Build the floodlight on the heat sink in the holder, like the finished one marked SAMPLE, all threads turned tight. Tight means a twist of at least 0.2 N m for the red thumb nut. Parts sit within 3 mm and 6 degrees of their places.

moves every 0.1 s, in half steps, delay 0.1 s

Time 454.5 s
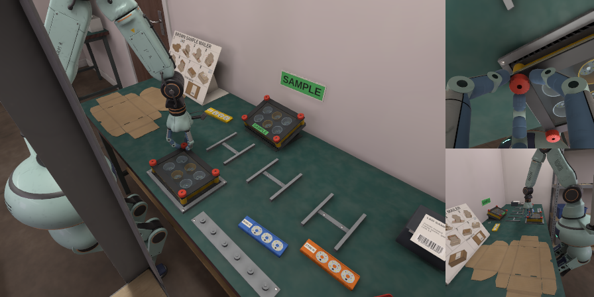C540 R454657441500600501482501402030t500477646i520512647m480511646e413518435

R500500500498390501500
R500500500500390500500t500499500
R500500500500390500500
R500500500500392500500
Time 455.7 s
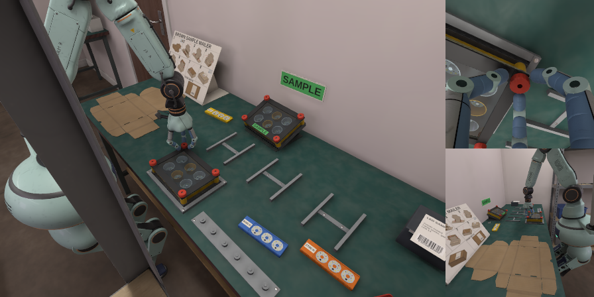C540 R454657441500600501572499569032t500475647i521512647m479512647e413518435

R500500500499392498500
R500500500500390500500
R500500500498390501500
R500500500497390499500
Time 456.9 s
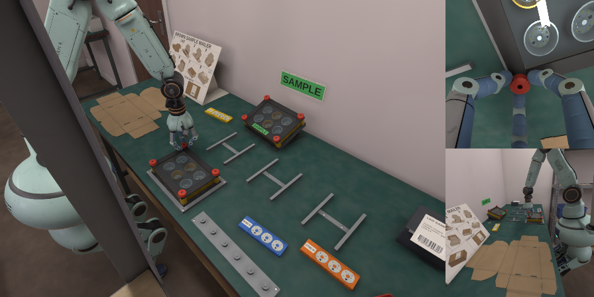C540 R454657441500600500401500513023t500481647i517510647m482509648e413518435

Rt500507496i489493494m514493494
R500502500500530500500t500508495i487491492m515492492
R500500500502574499500i488492493m514493493
R500500500502600499500t500509496
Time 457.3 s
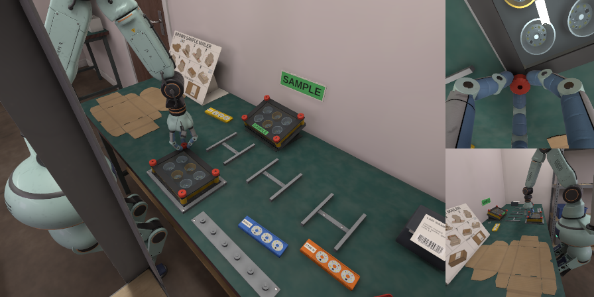C540 R454657441500600500404500529020t500482646i516509647m484509647e413518435

R500500500500610500500i486493493m513492493
R500500500501610502500t500511495i484493492m515491492
R500500500503610501500t500512495i482492491m516490491
R501500497502610499500t500512494
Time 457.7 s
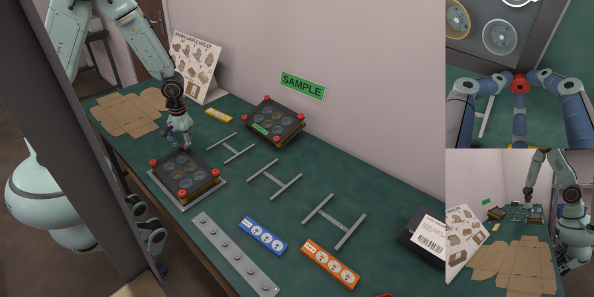C540 R454657441500600500457500590020t500482646i516509647m485509647e413518435

R500500500500610500500
R500500500501610502500m516489491
R500500500503610501500
R502500499502610499500
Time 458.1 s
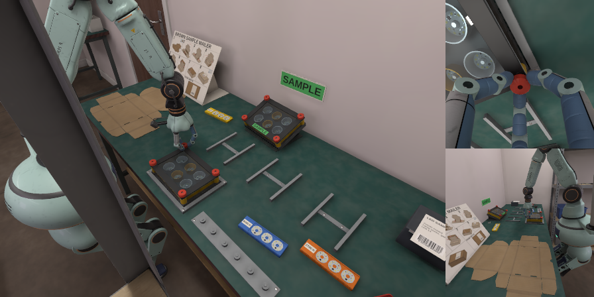C540 R454657441500600500538500592019t500483646i516509647m485509647e413518435

R502500499500608500500
R500500500501608502500
R500500500503610501500
R502500499502610499500
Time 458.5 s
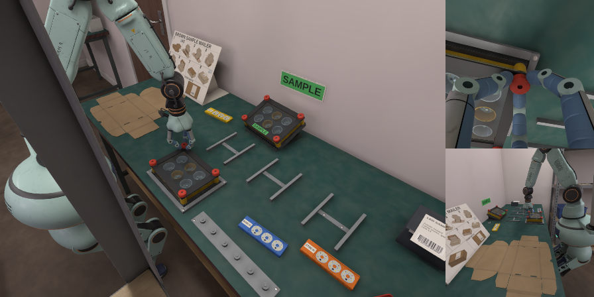C540 R454657441500600500594500534019t500482646i516509647m485508647e413518435

R502500499500610500500
R500500500501610502500
R500500500501610502500
R502500499500612500500
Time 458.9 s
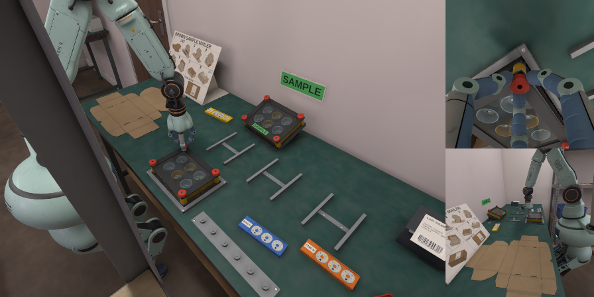C540 R454657441499600500583501444019t500482646i516508647m485508647e413518435

R502500499502610499500
R500500500502610499500
R500500500500610500500
R500500500500608500500
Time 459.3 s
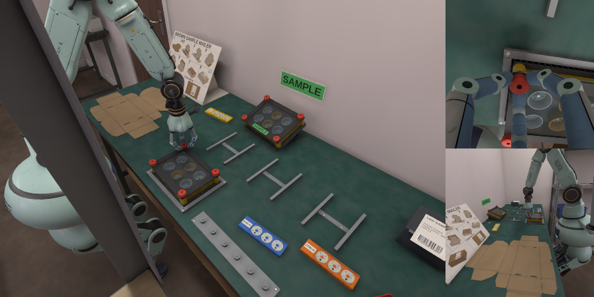C540 R454657441500600501525501403019t500482646i515508646m484508647e413518435

R502500499500612500500
R502500499502610499500
R500500500502608499500i484493491m516491491
R500500500501610502500t500506497i492497496m508495496
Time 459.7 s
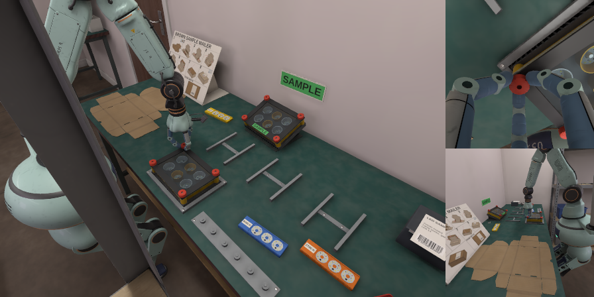C540 R454657441500600501445501417019t500482646i515509646m484508647e413518435

R502500499501610502500t500499500i501500500m500500501
R502500499500554500500t500497500i502501500m498501500
R500500500499462498500t500495500i504502500m497502500
R500500500499406498500t500494500i505503500m495503499
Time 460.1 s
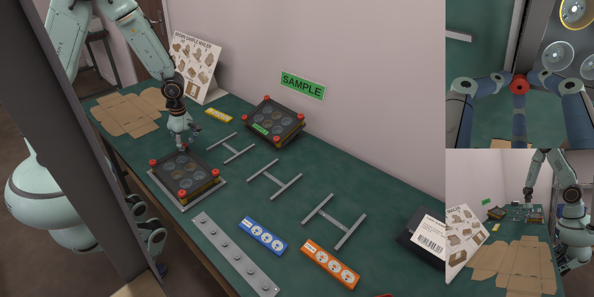C540 R454657441500600500415500447025t500479646i517510647m481509647e413518435

R500500500500390500500t500497500m496504499
R500500500498390501500m498503499
R500500500497390499500m500501500
R500500500500390500500
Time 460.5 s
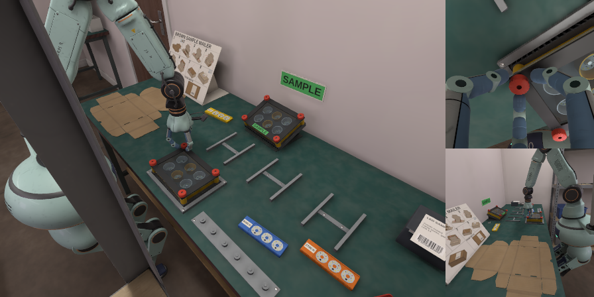C540 R454657441500600500473500404033t500476646i521512647m478512646e413518435

R500500500500390500500
R500502500500390500500
R500500500500390500500
R500500500499390498500
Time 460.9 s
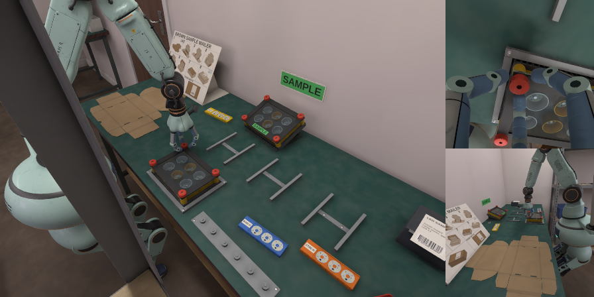C540 R454657441500600501554501416033t500476646i521513647m479512647e413518435

R500500500499392498500
R500500500498390501500
R500500500498390501500
R500500500500390500500
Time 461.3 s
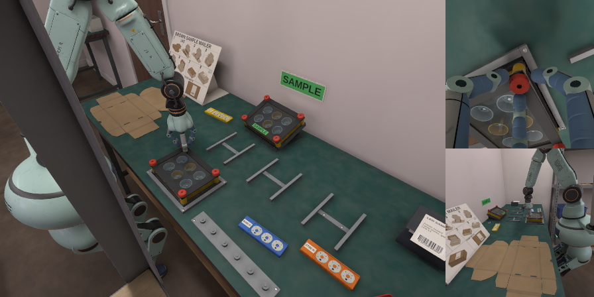C540 R454657441500600500599500483033t500476646i521513647m479512647e413518435

R500500500499390498500
R500500500499390498500
R500500500498390501500
R500500500498390501500
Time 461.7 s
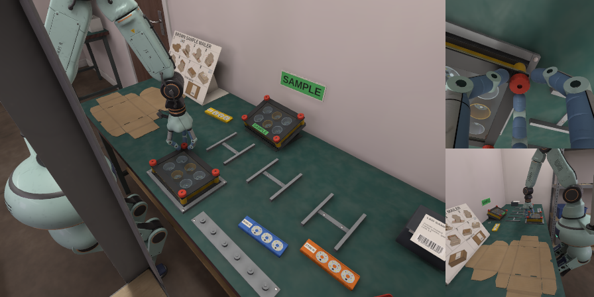C540 R454657441500600500572500569033t500476646i521513647m479512647e413518435

R500500500500390500500
R500500500499390498500
R500500500499390498500
R500500500497390499500
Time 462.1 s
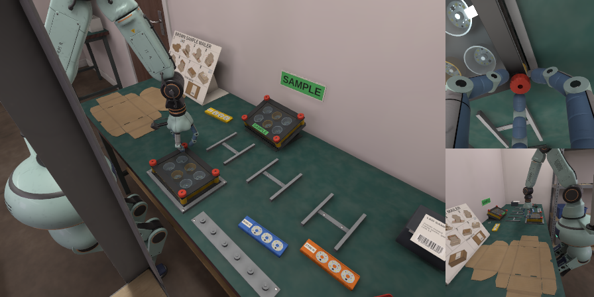C540 R454657441500600501507499600033t500476646i521513647m479512647e413518435

R500500500497390499500
R500500500498390501500
R500500500498390501500i499499500m501500500
R500500500500390500500t500504501m505498500
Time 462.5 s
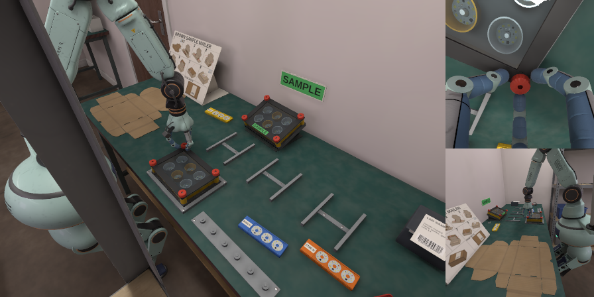C540 R454657441500600500430500572033t500476646i521513647m479512647e413518435

R500500500500392500500
R500500500499420498500t500504500m505497500
R500500500499464498500t500506500m505497500
Rt500506500m501499500
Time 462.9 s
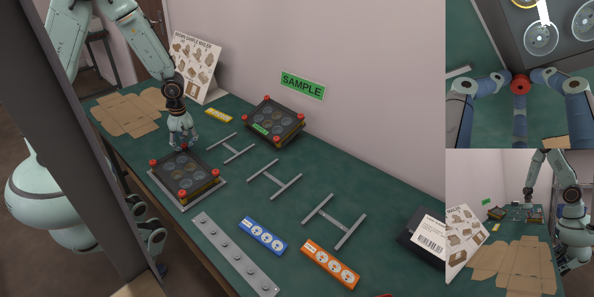C540 R454657441500600500401500513026t500480647i521512647m483510647e413518435

hold
Rt500503498i495497498m507496497
R499502498501530502500t500507495i489494495m513492493
R497502499501574502500t500512493i483491492m519489490
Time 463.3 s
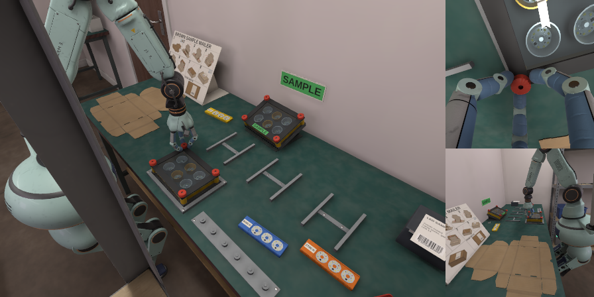C540 R454657441500600500401500515023t500483647i519511646m483510647e413518435

R499500498500602500500m518489490
R499500498500610500500i487493494
R500500500502612499500t500512494
R500500500502610499500
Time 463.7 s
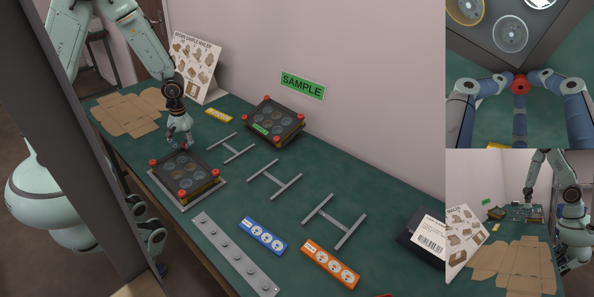C540 R454657441500600500438500578020t500483646i516509645m485509647e413518435

R499500498501612502500
R500500500501610502500
R500500500502610499500
R500498500502610499500i486494493m515488491
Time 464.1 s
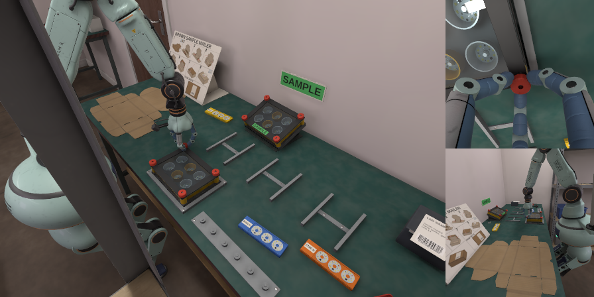C540 R454657441500600500527500596020t500483646i517509645m486509646e413518435

R500498500501610502500
R500500500501612502500
R501500502502612499500
R501500502502610499500
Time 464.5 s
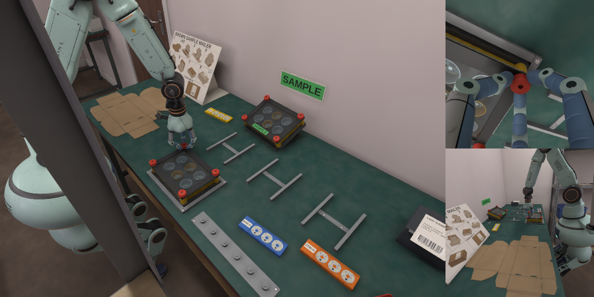C540 R454657441500600500585500553020t500483646i517509645m485509646e413518435

R500500500501610502500
R502500499501610502500
R502500499502610499500
R503498501502610499500
